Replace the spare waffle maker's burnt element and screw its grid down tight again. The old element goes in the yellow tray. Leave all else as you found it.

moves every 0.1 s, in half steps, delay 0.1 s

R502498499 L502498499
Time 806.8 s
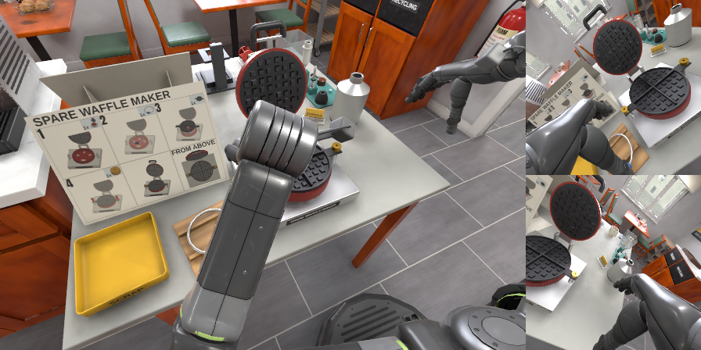C551 R591582363500600500468500595096t515488623i521606624m504606625r487607622l472604602e675545361 L497595326500600500532500405096t515512623i521394624m504394625r487393622l472396602e482592244

hold
Li501500500r500511501l500502501
L502496499i502500500m501500500r500542494l502524507
Lm502500500r502564467l506554496
Li502500500r503553447l507562468
Lr502525452l504540454
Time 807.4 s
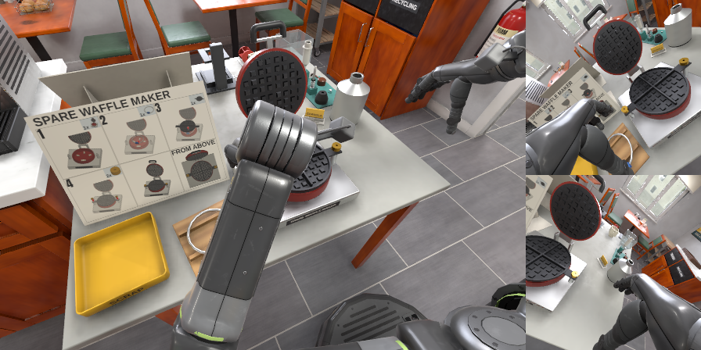C551 R591582363500600500468500595096t515488623i521606624m504606625r487607622l472604602e675545361 L497595326500600500532500405096t515512623i523395624m505394625r488435615l474421609e482592244

Lr501504475l502514464
hold
Lr500500498l501500497
Lr500500498l501500498
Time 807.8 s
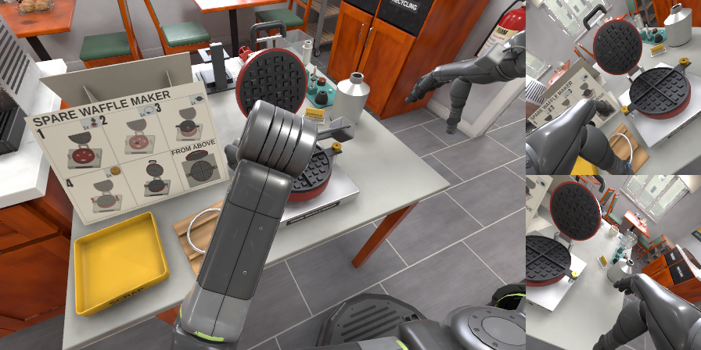C551 R591582363500600500468500595096t515488623i521606624m504606625r487607622l472604602e675545361 L497595326500600500532500405096t515512623i524395624m506394625r490460568l478462564e482592244

Ri501500500r500489501l500498501 Ll501500498
Ri502500500m501500500r500458494l502476507
Rm502500500r502436467l506446496 Ll500500498
Rm502500500r503447447l507438468
Ri501500500r502475452l504460454
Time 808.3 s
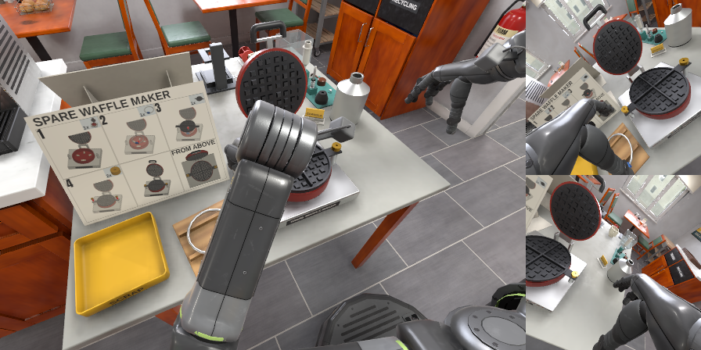C551 R591582363500600500468500595096t515488623i523605624m505606625r488565615l474579609e675545361 L497595326500600500532500405096t515512623i524395624m506394625r490460566l479462561e482592244

Ll500499499
Rl501500485
Rr500500498l501500497
Rl501500498
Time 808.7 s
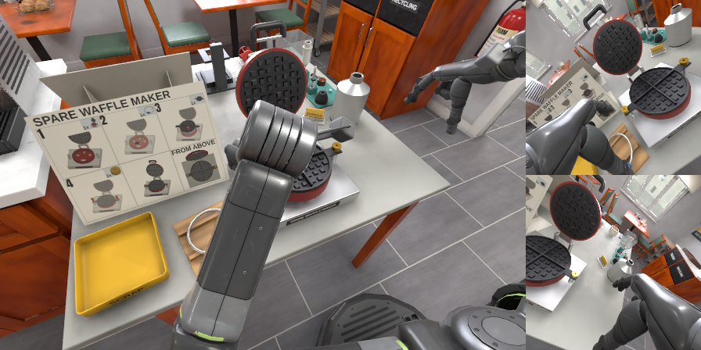C551 R591582363500600500468500595096t515488623i524605624m506606625r490540567l478539564e675545361 L497595326500600500532500405096t515512623i524395624m506394625r490460566l479461560e482592244

R502500494497500503500
R501504490492502506500r500500499l500500498
R498506485485504510500l500500498e508502500
R493508478478506513500e510502501
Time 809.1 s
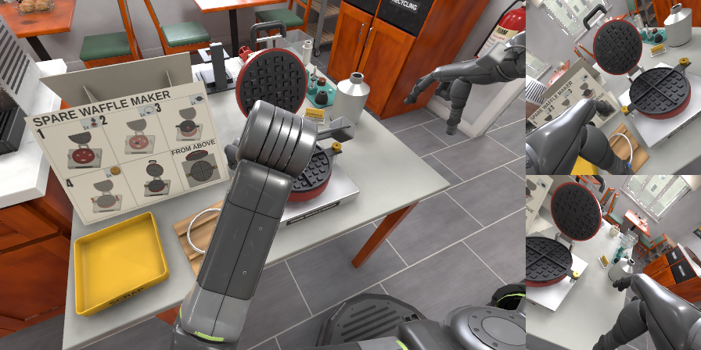C551 R591582363499600498468502595096t515488623i524605624m506606625r490540567l479539562e675546361 L497595326500600500532500405096t515512623i524395624m506394625r490460566l479461560e482592244

R492508469471508517500e512504501
R489510462465510522500e516508502
R486508457458514526500e520512503
R486502451449518528500e522512502
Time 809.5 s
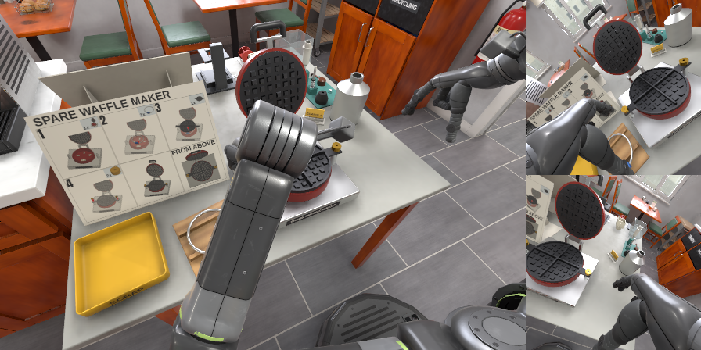C551 R588584356487597480472516595096t515488623i524605624m506606625r490540566l478539560e678547361 L497595326500600500532500405096t515512623i524395624m506394625r490460566l479461560e482592244

R484494444442522530500e526514503
R482484442436526531500e526516503
R481472439427530533500e531518502
R480460443417534532500e533518500
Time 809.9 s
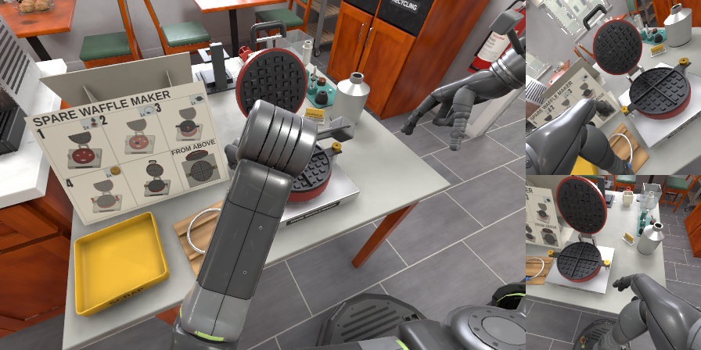C551 R583583345464579450479546587096t515488623i524605624m506606625r490540566l478539560e683549362 L497595326500600500532500405096t515512623i524395624m506394625r490460566l479461560e482592244

R482444450409540530500e537520499
R484430460404544528500e535522499
R486418476396548526500e542526499
R489406493388550524500e544528497
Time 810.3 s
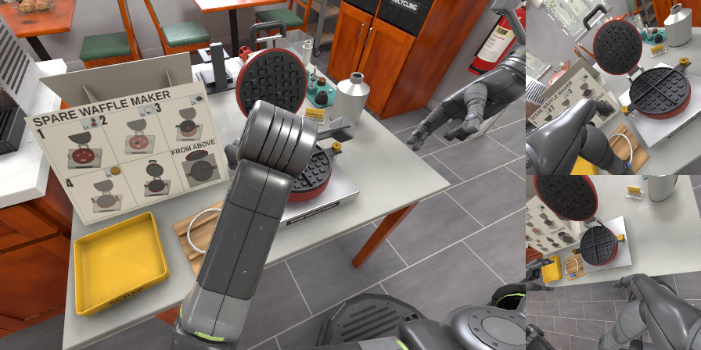C551 R578572334435530430485585551096t515488623i524605624m506606625r490540566l478539560e690553362 L497595326500600500532500405096t515512623i524395624m506394625r490460566l479461560e482592244

R494400515378552522500e541526494
R502398540373552518500e543528493
R509402567365550516500e546530491
R520412590360550515500e546530489
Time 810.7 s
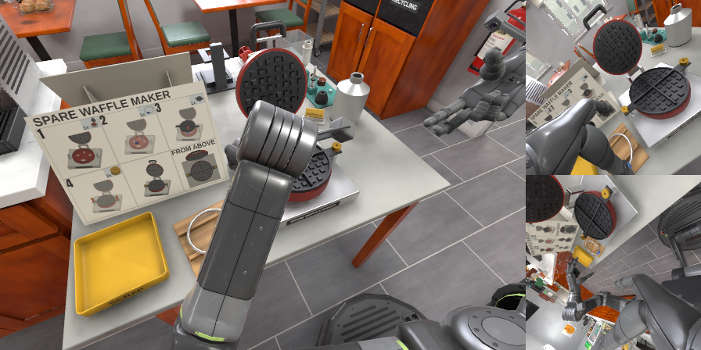C551 R575551337413472459477596481096t515488623i524605624m506606625r490540566l478539560e698557361 L497595326500600500532500405096t515512623i524395624m506394625r490460566l479461560e482592244

R529430609356548514500e547530486
R542448625353546515500e545532485
R549472635351544517500e543532486
R559490638350544520500
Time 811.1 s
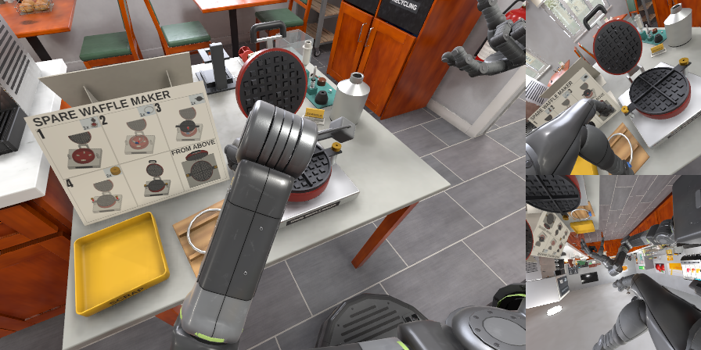C551 R579536360415457529453540421096t515488623i524605624m506606625r490540566l478539560e707563358 L497595326500600500532500405096t515512623i524395624m506394625r490460566l479461560e482592244

R563510630355544524500
R566520617370546524500e530514487
R563524597389546520500
R563530576407546517500
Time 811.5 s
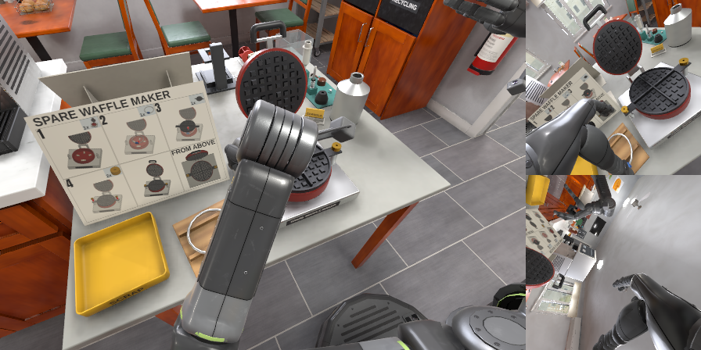C551 R592538388435502576431457442096t515488623i524605624m506606625r490540566l478539560e714566355 L497595326500600500532500405096t515512623i524395624m506394625r490460566l479461560e482592244

R561536558416546513500
R563544543419546510500
R565552529423544509500
R564558515426542505500
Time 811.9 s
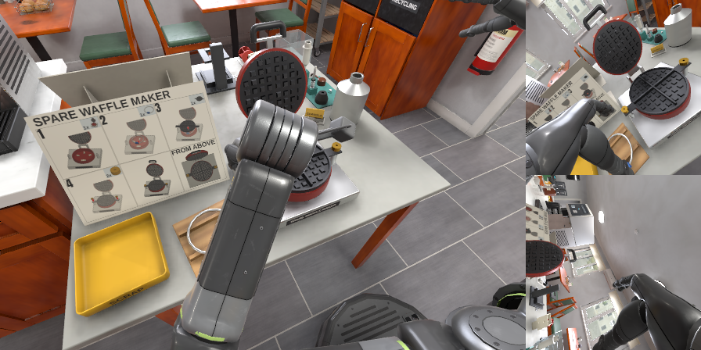C551 R604547401457546578428431501096t515488623i524605624m506606625r490540566l478539560e717566353 L497595326500600500532500405096t515512623i524395624m506394625r490460566l479461560e482592244

R564558500431540503500
R563558488434538499500e505498495
R561556479441536497500
R557554472445534496500
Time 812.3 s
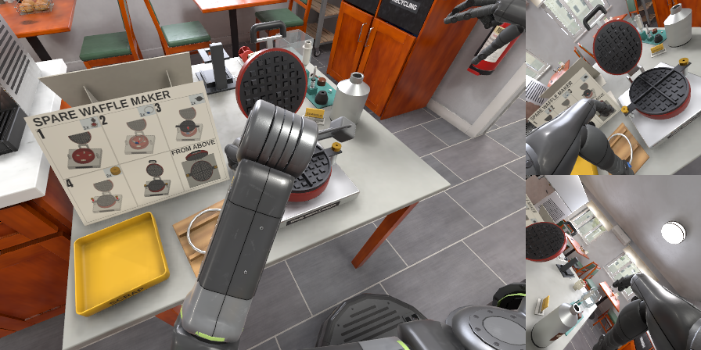C551 R617561402474578557437442552096t515488623i524605624m506606625r490540566l478539560e719565351 L497595326500600500532500405096t515512623i524395624m506394625r490460566l479461560e482592244

R555546465450532493500
R552540460454530492500
R550534459459526491500
R545530462463522490500
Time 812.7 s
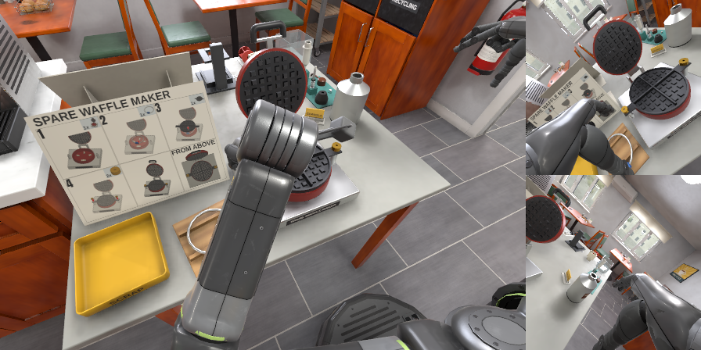C551 R629572394487594530451468581096t515488623i524605624m506606625r490540566l478539560e720564350 L497595326500600500532500405096t515512623i524395624m506394625r490460566l479461560e482592244

R540524465470520490500
R535518468473518491500
R530514471479514492500
R525510476483510493500e499504502
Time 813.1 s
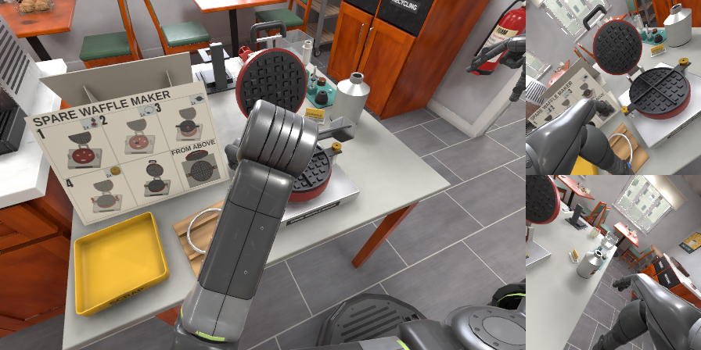C551 R637577387496599510462489592096t515488623i524605624m506606625r490540566l478539560e721563348 L497595326500600500532500405096t515512623i524395624m506394625r490460566l479461560e482592244

R517506482487508495500
R512504487491506496500
hold
R503500497
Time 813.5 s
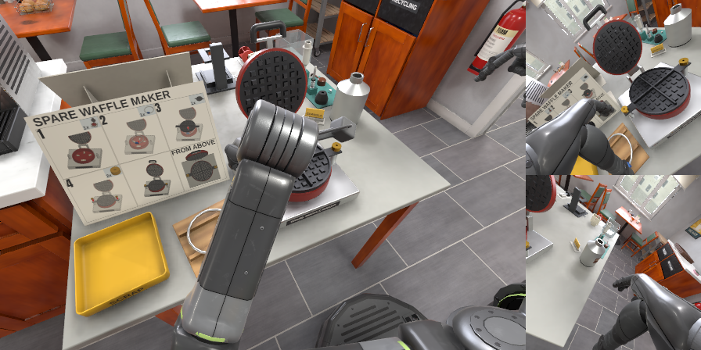C551 R641579382500600500468499595096t515488623i524605624m506606625r490540566l478539560e721563349 L498595326500600500532500405096t515512623i524395624m506394625r490460566l479461560e482592244

hold
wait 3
R502496499
hold
hold
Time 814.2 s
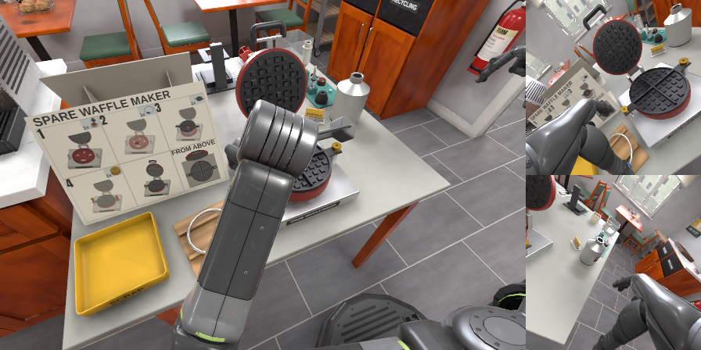C551 R641579382500600500468500595096t515488623i524605624m506606625r490540566l478539560e721563349 L497595326500600500532500405096t515512623i524395624m506394625r490460566l479461560e482592244

hold
B500501500
B501507502
B503519505
B504534507
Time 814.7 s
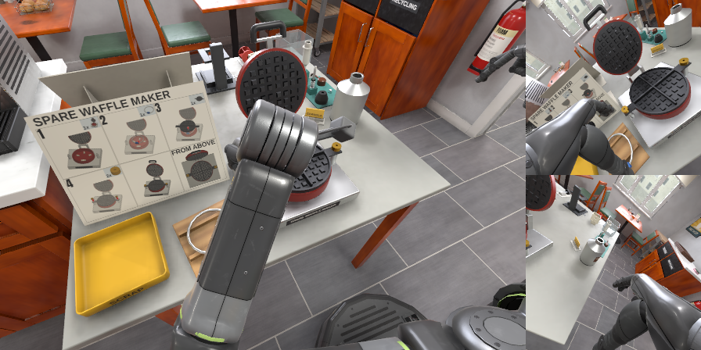C551 R641579382500600500468500595096t515488623i524605624m506606625r490540566l478539560e720563348 L497594326500600500533500405096t515512623i524395624m506394625r490460566l479461560e481592243

B506545510
B507553512
B507558513
B507559513
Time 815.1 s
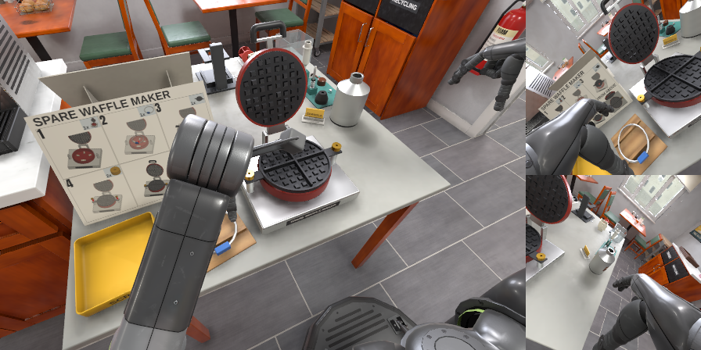C551 R619579379500600500465500594096t515488623i524605624m506606625r490540566l478539560e699563348 L477595319500600500535500406096t515512623i524395624m506394625r490460566l479461560e464592235

B507554513
B506546511
R508500500 B504537508
B503524505
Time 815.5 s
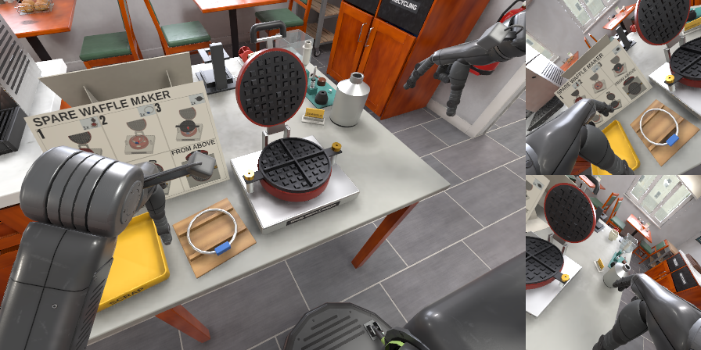C551 R591579374500600500461500592096t515488623i524605624m506606625r490540566l478539560e673563346 L451595308501600500539500408096t515512623i524395624m506394625r490460566l479461560e442592225

B501510502
hold
hold
hold
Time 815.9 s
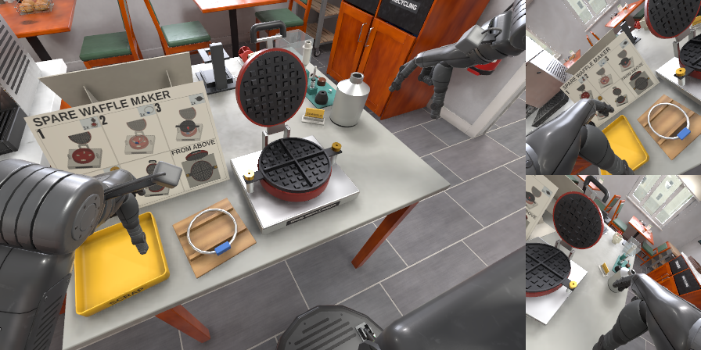C551 R585579372500600500461500592096t515488623i524605624m506606625r490540566l478539560e667564344 L445595305500600500539500408096t515512623i524395624m506394625r490460566l479461560e436592223

hold
hold
hold
hold
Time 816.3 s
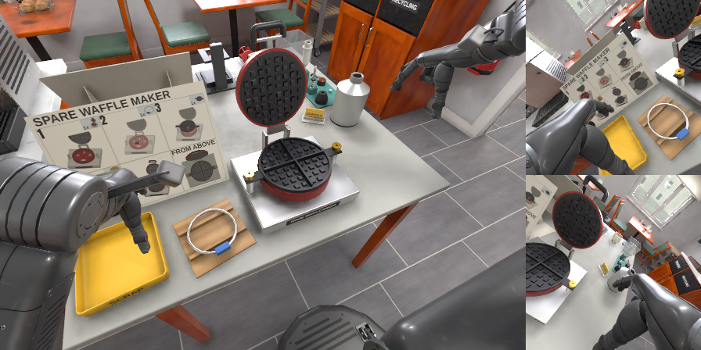C551 R584579372500600500461500592096t515488623i524605624m506606625r490540566l478539560e667563345 L445595305500600500539500408096t515512623i524395624m506394625r490460566l479461560e436592222

hold
R498504501500506500500t500505501i500491501m500494500 L512502509500520500500t500495501i500509501m500506500
R489508503500514500500t500511501i500486501m500489500 L520506520500542500500t500489501i500514501m500511500
R480514505500522500500t500511501i500486501m500488500 L529510532500562500500t500489501i500514501m500512500
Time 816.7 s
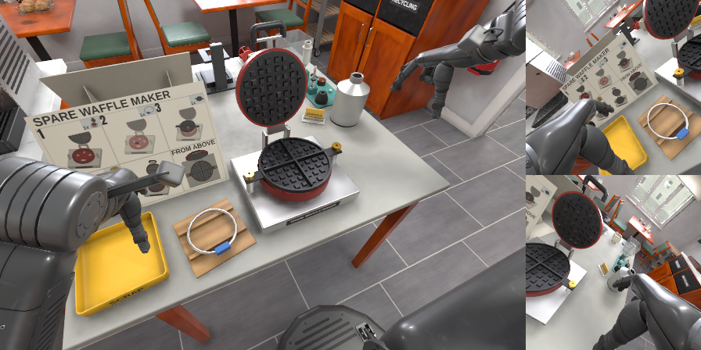C551 R585579372500600500462500592096t515489623i524603625m506605625r490540566l478539560e666563345 L446595306500600500536500407096t515511623i524397625m506395625r490460566l479461560e436592223

R475518508500528500500t500513500i500489500m500488500 L533510538500570500500t500487500i500511500m500512500
R471524509500534500500t500512500i500489500m500488500 L537512541500576500500t500488500i500511500m500512500
R468528512500538500500t500513500i500489500m500488500 L537512541500578500500t500487500i500511500m500512500
R468528512500540500500t500513500i500489500m500488500 L537512539500578500500t500487500i500511500m500512500
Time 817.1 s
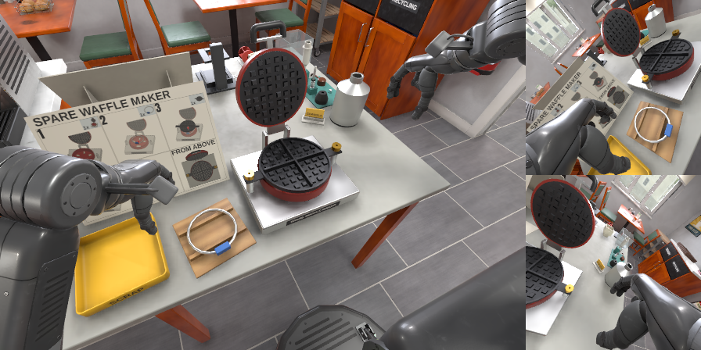C551 R580583374500600500479500598069t515504624i524586626m506590625r490540566l478539560e660561349 L452597313500600499490499400069t515496624i524414626m506410625r490460566l479461560e436598232

R466528512500540500500t500511500i500495500m500489500e443478520 L537512539500578500500t500489500i500505500m500511500
R466528510502540501500t500503500i500495500m500495500e444460510 L537512539500578500500t500497500i500505500m500505500
R466526510502540501500t500502500m500496500e443450504 L537510539502578501500t500498500m500504500e510498573
R466526510502540501500t500499500i500499500m500499500e440448501 L537510539502578501500t500501500i500502500m500501500e507476562
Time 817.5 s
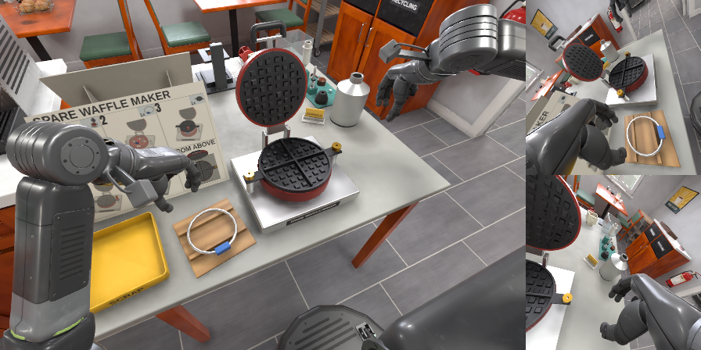C551 R573589376500600500507500600044t515517624i524577626m506576625r490540566l478539560e649557353 L459600321500600499441499419045t515483624i524423626m506424625r490460566l479461560e437603248

R468526510500540500500t501511499i500494499m500494499r500500499l501500498e436450498 L538510537500578500500t500489499i499506499m500506499r500500499l500500499e507462560
R469528508500542500500t500501500i500499500m500499500r500501500l501500499e433452495 L537512539500578500500t500499500i500501500m500501500r500499500l501500500e511460567
R471528509500540500500t500507499i500496499m500496499e431458494 L537512539501576498500t500493499i500503499m500504499e515458568
R473532509500540500500t499497500i500502500m500502500r500500501e431470496 L537512539501576498500t500503500i500497500m500498500r500500501e520456574
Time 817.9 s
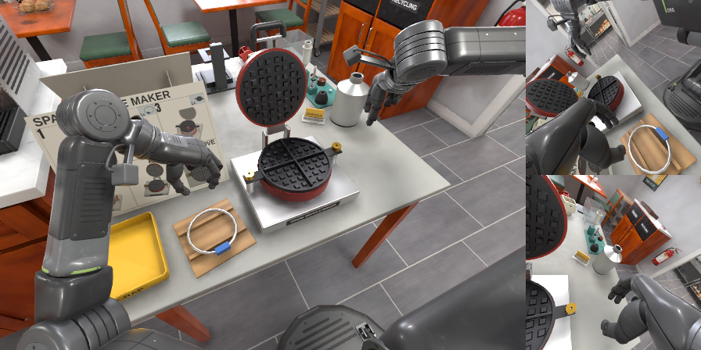C551 R566595379500600500534500594035t516522624i524572625m506573625r490540565l479539559e636547352 L466603329499600499408499462035t515478624i523428625m506427625r490460565l479461559e439597261

R475532510500540500500i500502500e433476497 L537510539502578501500i500498500e527450579
R477532508502536501500e438490500 L539510539502578501500e534448581
R478532507502528501500e447504505 L539510539502578501500e543448582
R480536505500516500500e460516510 L539512539500578500500e549442579
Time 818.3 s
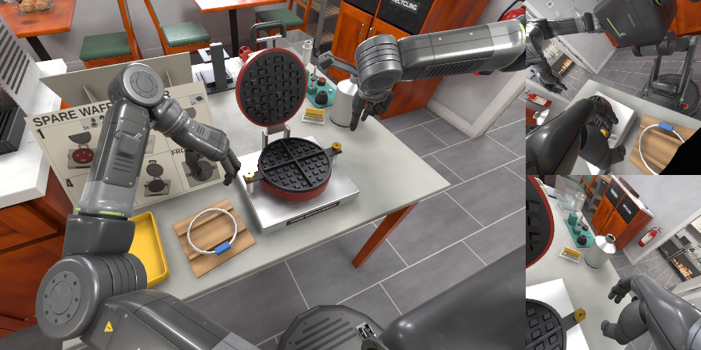C551 R560602381500600500558500581039t515520624i524574625m506574625r490540566l479539559e623542352 L473606337500600499401500514040t515480624i523426625m506426625r490460566l479461560e444588276

R482536504e470518511 L539512539500578500500e555418574
R486536505 L539514539502578501500e566400571
R487536503 L537516539502574501500e579404568
R489536503 L539526541502560501500e582440565
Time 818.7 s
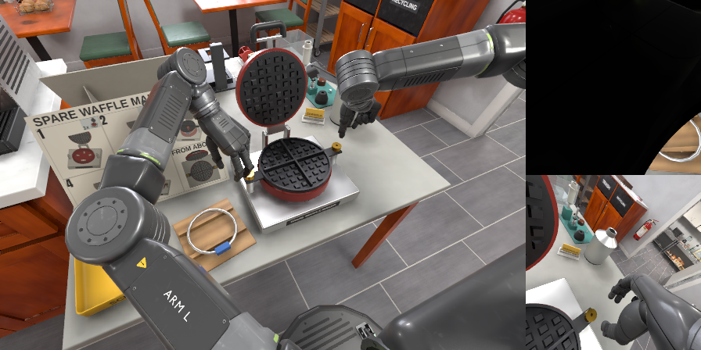C551 R556609382501600500564500577040t515519624i524574625m506574625r490540566l479539559e616545353 L481609345500600499422500562040t515481624i523426625m506426625r490460566l479461560e455573290

R489534503 L537534541500540500500e575478559
R491526502 L533538538500520500500e560504547
R494518500 L527532530
R499508498 L519520515502502501500
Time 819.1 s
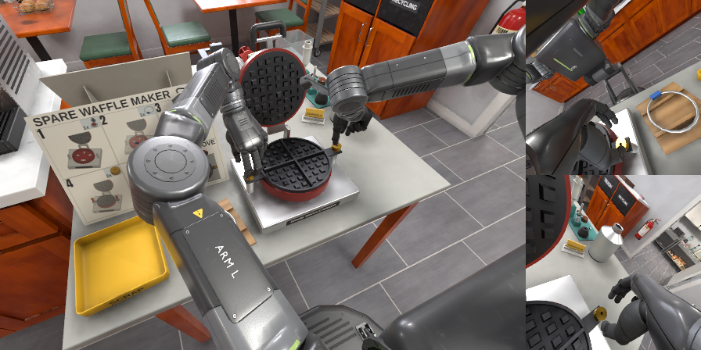C551 R554616383500600500564500577040t515519624i524574625m506574625r490540566l479539559e613548355 L488615354500600499445501583040t515481624i523426625m506426625r490460566l479461560e469566302

hold
hold
hold
hold
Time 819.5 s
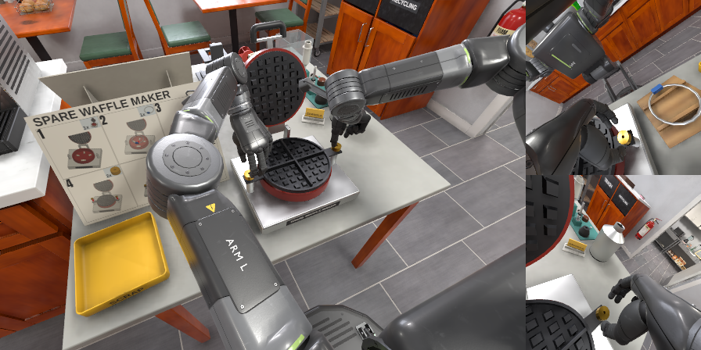C551 R553618383500600500564500577040t515519624i524574625m506574625r490540566l479539559e613549355 L490618356500600500445500584040t515481624i523426625m506426625r490460566l479461560e472567304

hold
hold
hold
L501496496
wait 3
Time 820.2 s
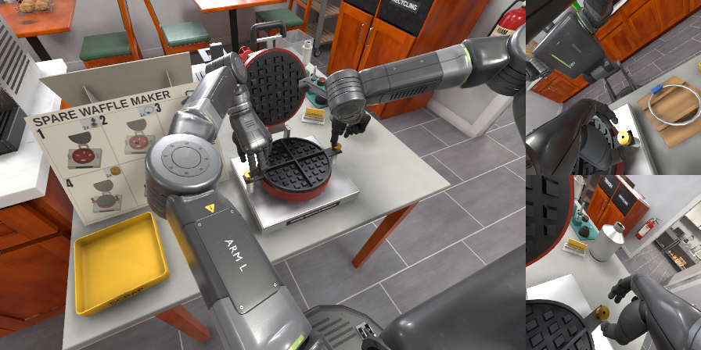C551 R553618383500600500564500577040t515519624i524574625m506574625r490540566l479539559e613549355 L490617356500600500445500584040t515481624i523426625m506426625r490460566l479461560e472567304

R501508498t500502500i500498500m500498500 L499508496t500498500i500502500m500502500
R499518498t501508499i500496499m500497499r500500499 L499520496t500492499i500504499m500503499r500500499l500500499
R499526496t500502500i500498500m500499500r500501500 L499526496t500498500i500502500m500501500r500500499l499500500
R499524498t501509499i500496500m500496500r500500499 L501524498t501491499i500504500m500504500l500500499
R501522498t501518496i499491499m500491498r500500497l500500498 L501522498t502481495i499509498m500509498r500500497l500500498
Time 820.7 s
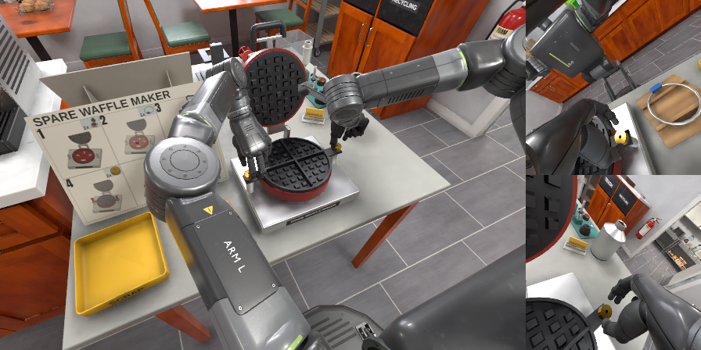C551 R553621383500600500564500577032t516524624i524571625m506572624r490540566l479539559e612551356 L490621356500600500445500584033t515476624i523429625m506428624r490460566l479461559e471569304

R501518498t500497501i500501501m500500501r500499500l500500501 L501520498t500503501i500499501m500500501r500500501l501500500
R502510499i500504500r500500501l500500501 Li500496501l500500501
R504506499500502500500t499489502i501506501m500506502 L503508497t499511502i501493501m500494502r500500502
Rt499495500m500502500 Li500498500
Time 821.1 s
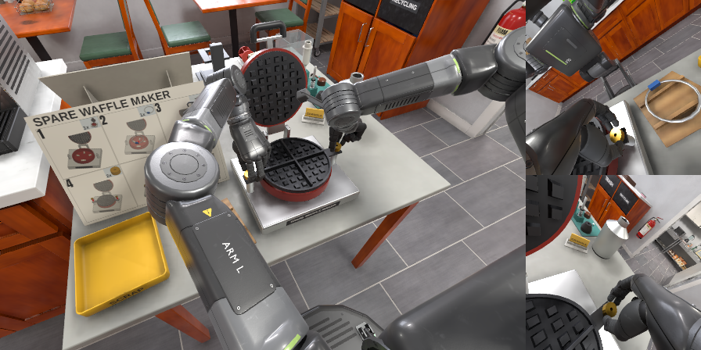C551 R553625383500600500564500577030t516525624i523570625m506570625r490540565l479539559e612553357 L489625356500600500445500584030t515475624i523430625m506430625r490460565l479461559e470571304

Rt500499500 Lt500501500
hold
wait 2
R499498498
hold
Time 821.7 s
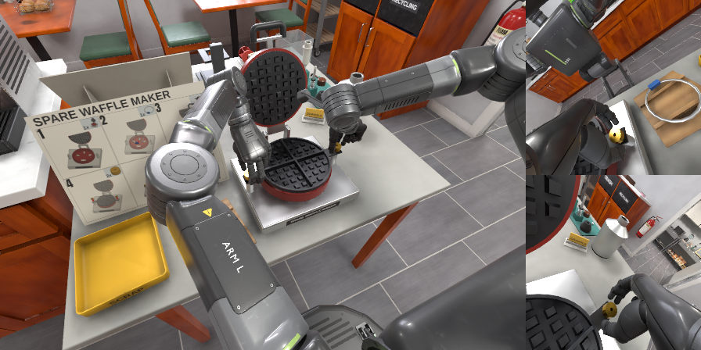C551 R553625383500600500564500577036t515521625i524573626m506572625r490540566l479539560e612553357 L490625356500600500445500584037t515479624i523428625m506427626r490460566l478461560e470571304

hold
hold
Rt500504500i500496500m500498500 Lt500497500i500503500m500503500
Rt500506500i500493500m500495500 Lt500495500i500505500m500506500
Lt500495500i500505500
